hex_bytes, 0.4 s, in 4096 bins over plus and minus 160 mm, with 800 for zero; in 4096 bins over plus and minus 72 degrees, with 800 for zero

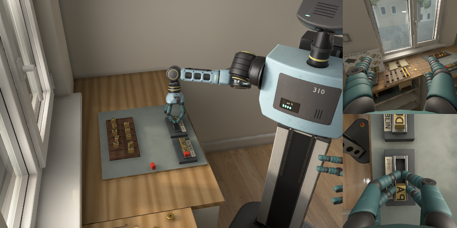R 20 984 1335, 5 94 -35, -98 -2 -19, 0, tips 19 -4 131, 19 9 130, -19 19 131, -19 -15 131. L 409 661 640, -99 7 8, 9 15 99, 112, tips 19 66 131, 19 -66 131, -19 -66 131, -19 66 131. Base. Camera 1039, 0 58 81, 100 0 0

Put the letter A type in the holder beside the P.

800800800800800800BA380070C8168008D481880086B819800778823800800800800800800000800800800800800800800800800800800800800800800
